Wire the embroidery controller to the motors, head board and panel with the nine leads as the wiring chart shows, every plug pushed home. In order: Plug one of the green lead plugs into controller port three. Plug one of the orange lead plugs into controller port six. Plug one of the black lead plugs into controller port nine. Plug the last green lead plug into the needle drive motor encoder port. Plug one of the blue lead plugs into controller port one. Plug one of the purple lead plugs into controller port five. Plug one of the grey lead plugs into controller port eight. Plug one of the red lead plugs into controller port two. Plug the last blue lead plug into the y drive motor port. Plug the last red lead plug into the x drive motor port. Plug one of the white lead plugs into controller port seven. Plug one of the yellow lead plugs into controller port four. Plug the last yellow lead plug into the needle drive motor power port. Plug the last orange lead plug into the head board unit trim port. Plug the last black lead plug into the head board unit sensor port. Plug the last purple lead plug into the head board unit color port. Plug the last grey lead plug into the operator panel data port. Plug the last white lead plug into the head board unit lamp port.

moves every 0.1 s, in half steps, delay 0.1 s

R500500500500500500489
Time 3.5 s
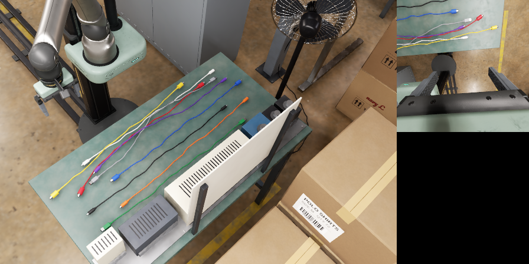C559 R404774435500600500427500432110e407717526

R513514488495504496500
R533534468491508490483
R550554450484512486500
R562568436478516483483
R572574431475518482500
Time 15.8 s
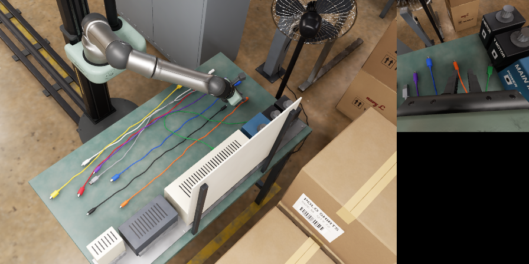C559 R570834497555574538557500418020e451766482

R525536541500464500500
R516540525500474500500
R508526512500486500500
hold
hold
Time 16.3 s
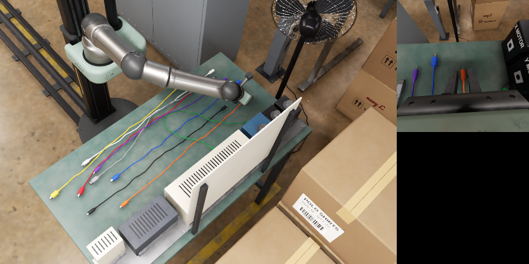C559 R574841504546574549573500431020e460777483

hold
R504520506500502500500
R507540511
R507546511500502500500
R505538504
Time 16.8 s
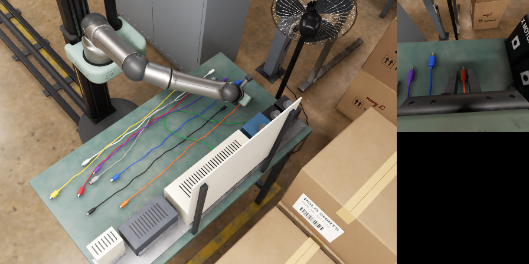C559 R576847505546574548572500431020e461779483

R502528501
R500518500
R500508500
hold
hold
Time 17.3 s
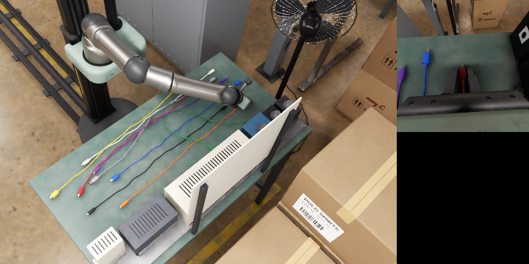C559 R576853505547574548572500430020e462783482

R500500500500500500480
hold
hold
hold
hold
hold
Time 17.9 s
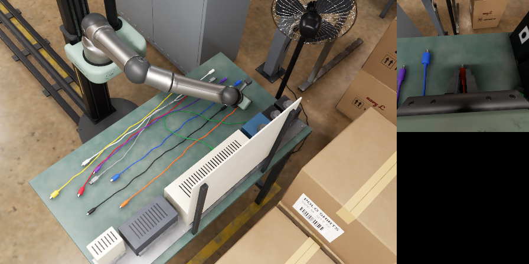C559 R576853505547574548572500430011e462783482

hold
R500484500
R500464500
R501438503500504500500
R502418501500512500500
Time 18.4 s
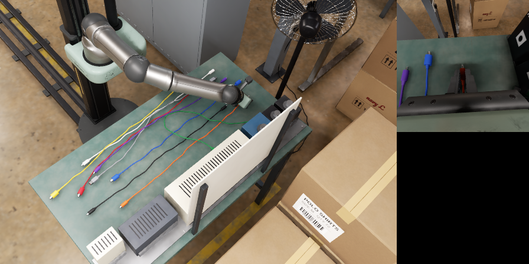C559 R576847505547574548571500430010e461778483

R487404482500522500500
R468402458500530500500
R448424434500538500500
R431452415502542501500
R421470403503544499500
